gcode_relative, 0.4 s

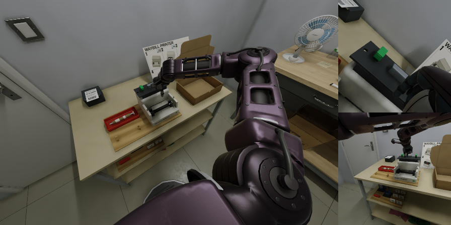R 548 -229 208, 1 -1 -100, 100 3 1, 35, tips 12 6 104, 12 72 106, 5 37 62, -8 34 55, -18 33 50. Camera 115 -41 627, 53 -31 -79, -50 -86 0

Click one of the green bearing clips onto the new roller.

G91 G1 X66.5 Y46.9 Z14.5 A0.4 B0.3 C0.9 S35.3
